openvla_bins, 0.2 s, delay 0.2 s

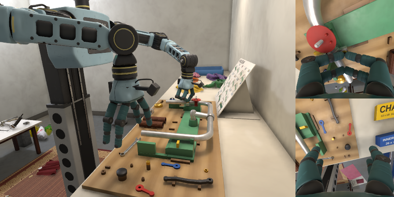R -47 80 476, 5 96 27, -54 25 -80, 112, tips 19 -66 131, 19 66 131, -19 66 131, -19 -66 131. L 196 21 982, -3 94 33, -63 24 -74, 0, tips 19 8 109, 19 -9 109, -19 -6 107, -19 6 107. Base. Camera 364, -6 -96 -26

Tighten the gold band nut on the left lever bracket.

128 128 128 128 128 128 255 128 128 128 128 128 128 128 128 128 128 128 128 128 128 128 128 128 128 0 128 128 128 128 128 128 128 128 128 128 128 128 128 128 128
